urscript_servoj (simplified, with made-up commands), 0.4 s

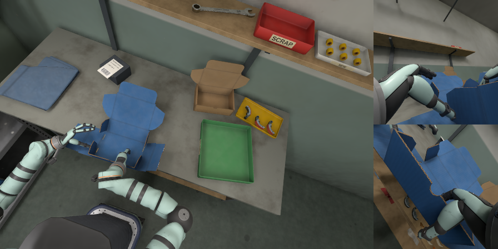R joints 63 35 -69 113 57 -102 106, 460 -29 863, 4 -6 -100, 98 21 3, 78, tips 14 -4 104, 17 87 105, 3 86 105. L joints 10 21 -3 98 123 -42 -38, 503 148 917, 35 -86 -37, -69 3 -72, 81, tips 13 11 103, 18 -86 105, 3 -89 105. Torso joints 249. Base. Camera 329 -245 1757, 43 0 -90, 32 -94 15
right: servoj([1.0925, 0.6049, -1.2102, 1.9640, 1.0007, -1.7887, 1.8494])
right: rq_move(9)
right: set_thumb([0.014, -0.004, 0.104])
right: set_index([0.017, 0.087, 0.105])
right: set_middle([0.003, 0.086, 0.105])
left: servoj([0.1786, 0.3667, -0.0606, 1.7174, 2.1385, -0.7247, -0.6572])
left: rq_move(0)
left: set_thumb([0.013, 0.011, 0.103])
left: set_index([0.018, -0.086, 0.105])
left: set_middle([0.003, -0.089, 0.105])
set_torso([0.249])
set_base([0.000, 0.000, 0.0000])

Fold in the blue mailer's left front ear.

right: servoj([1.0902, 0.6003, -1.2127, 1.9385, 1.0342, -1.7731, 1.8299])
right: rq_move(56)
right: set_middle([0.004, 0.073, 0.107])
left: servoj([0.2471, 0.4850, -0.1477, 1.6999, 2.0786, -0.6242, -0.4023])
left: rq_move(44)
left: set_thumb([0.013, 0.001, 0.104])
left: set_index([0.018, -0.078, 0.105])
left: set_middle([0.003, -0.078, 0.105])
set_base([0.000, 0.000, 0.0001])
